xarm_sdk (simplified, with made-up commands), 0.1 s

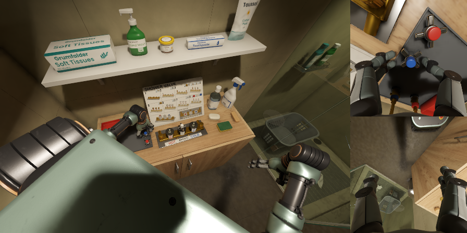R 462 -257 1013, 0 0 -100, 0 100 0, 126, tips 0 -75 146, 12 74 147, -12 74 147. L 369 434 879, 0 0 -100, -98 19 -1, 55, tips 0 37 145, 12 -36 146, -12 -36 146. Base. Head 32 54. Camera 115 40 1661, 50 31 -81, 53 -85 0
right.set_servo_cartesian([461.5, -256.9, 1012.9, -180.0, -0.1, -180.0])
right.set_gripper_position(850)
right.move_thumb(0.0, -74.9, 145.6)
right.move_index(11.5, 73.6, 146.7)
right.move_middle(-11.5, 73.6, 146.7)
left.set_servo_cartesian([368.8, 434.5, 878.6, -179.7, -0.2, -101.0])
left.set_gripper_position(373)
left.move_thumb(0.0, 36.6, 144.8)
left.move_index(11.5, -35.7, 146.3)
left.move_middle(-11.5, -35.9, 146.2)
base.move(0.0, 0.0, 0.0)
head.move(31.9, 54.1)

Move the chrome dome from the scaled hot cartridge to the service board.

right.set_servo_cartesian([461.4, -257.1, 1012.9, -180.0, -0.1, -180.0])
left.set_servo_cartesian([368.8, 433.5, 902.6, -179.8, -0.2, -101.0])
left.set_gripper_position(392)
left.move_thumb(0.0, 39.2, 144.8)
left.move_index(11.5, -38.4, 146.3)
left.move_middle(-11.5, -38.0, 146.2)
base.move(0.1, 0.0, 0.0)
